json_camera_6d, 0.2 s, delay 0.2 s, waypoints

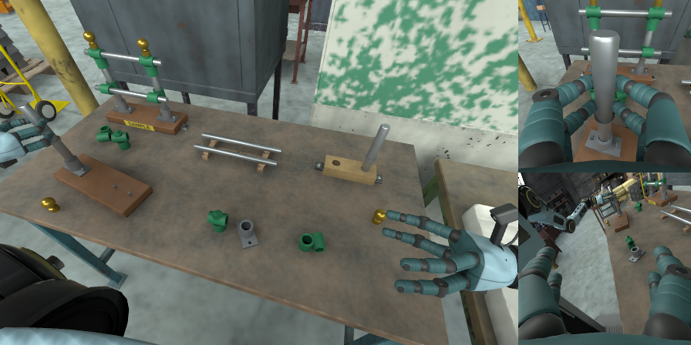R 220 116 383, -95 -11 30, 31 -34 89, 112, tips 19 -66 131, 19 66 131, -19 66 131, -19 -66 131. L -581 -119 647, 20 -57 80, 98 15 -13, 17, tips 19 16 129, 19 -17 130, -19 -16 130, -19 16 130. Base. Camera 609, 0 -66 -75
{"right": {"position": [0.220, 0.116, 0.383], "rotation": [-0.004, -0.934, -0.358, 0.315, -0.341, 0.886], "gripper": 0.112, "thumb": [0.019, -0.066, 0.131], "index": [0.019, 0.066, 0.131], "middle": [-0.019, 0.066, 0.131], "ring": [-0.019, -0.066, 0.131]}, "left": {"position": [-0.581, -0.119, 0.647], "rotation": [0.044, -0.805, -0.591, 0.979, 0.152, -0.134], "gripper": 0.017, "thumb": [0.019, 0.016, 0.129], "index": [0.019, -0.017, 0.130], "middle": [-0.019, -0.016, 0.130], "ring": [-0.019, 0.016, 0.130]}, "base": [0.000, 0.000, 0.000]}

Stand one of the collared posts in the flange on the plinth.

{"right": {"position": [0.221, 0.116, 0.383], "rotation": [-0.004, -0.933, -0.359, 0.314, -0.342, 0.886], "gripper": 0.112, "thumb": [0.019, -0.066, 0.131], "index": [0.019, 0.066, 0.131], "middle": [-0.019, 0.066, 0.131], "ring": [-0.019, -0.066, 0.131]}, "left": {"position": [-0.581, -0.116, 0.652], "rotation": [0.038, -0.805, -0.592, 0.978, 0.150, -0.142], "gripper": 0.003, "thumb": [0.019, -0.009, 0.116], "index": [0.019, 0.024, 0.101], "middle": [-0.019, 0.024, 0.101], "ring": [-0.019, -0.021, 0.106]}, "base": [0.000, 0.000, 0.000]}
